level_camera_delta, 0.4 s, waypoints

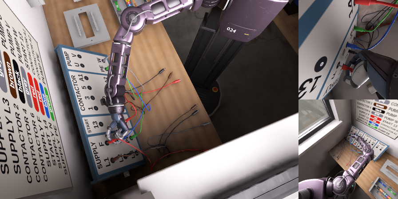R -113 782 105, -43 -1 -90, 73 58 -36, 1, tips 13 31 90, 15 50 92, 5 38 53, -9 36 47, -18 36 43. Base. Camera 958, 4 94 34, 100 -4 0

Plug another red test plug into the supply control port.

R499501501500500500499t506522484i506477480m500500499r500500500l500500500 B500500500
